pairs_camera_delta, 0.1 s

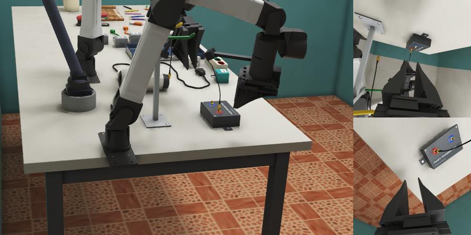R 155 -42 1522, -11 82 56, 15 -54 83, 29. L 42 -154 1749, 35 83 -44, 89 -13 44, 23. Camera 634, 4 -93 -38

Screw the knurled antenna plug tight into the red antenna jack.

R: position x=+2 y=-5 z=+15 rotation rx=-5.0 ry=-12.6 rz=-10.1 | L: position x=+0 y=+0 z=+1
